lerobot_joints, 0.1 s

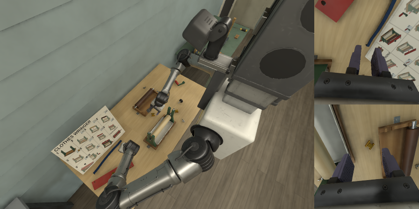R joints 66 30 -115 108 -138 57 13, 402 -81 160, 21 15 -97, 98 -10 19, 61. L joints 59 57 -108 113 22 -58 7, 415 300 160, 41 8 -91, 89 18 42, 24. Torso joints 652. Base. Camera 120 449 1203, 24 -48 -85, -86 -51 4
{"right_j1.pos": 66.5, "right_j2.pos": 29.5, "right_j3.pos": -114.8, "right_j4.pos": 108.3, "right_j5.pos": -138.4, "right_j6.pos": 57.1, "right_j7.pos": 12.9, "right_grip.pos": 64, "left_j1.pos": 58.5, "left_j2.pos": 57.0, "left_j3.pos": -108.4, "left_j4.pos": 113.3, "left_j5.pos": 22.4, "left_j6.pos": -58.3, "left_j7.pos": 7.4, "left_grip.pos": 26, "t1.pos": 651.7, "forward.pos": 0.0, "left.pos": 0.0, "turn_left.pos": 0.0}

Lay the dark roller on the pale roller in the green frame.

{"right_j1.pos": 67.4, "right_j2.pos": 32.2, "right_j3.pos": -115.1, "right_j4.pos": 102.1, "right_j5.pos": -136.0, "right_j6.pos": 50.9, "right_j7.pos": 6.0, "right_grip.pos": 64, "left_j1.pos": 58.5, "left_j2.pos": 57.0, "left_j3.pos": -108.4, "left_j4.pos": 113.3, "left_j5.pos": 22.5, "left_j6.pos": -58.3, "left_j7.pos": 7.4, "left_grip.pos": 26, "t1.pos": 651.6, "forward.pos": -0.2, "left.pos": 0.0, "turn_left.pos": 0.0}
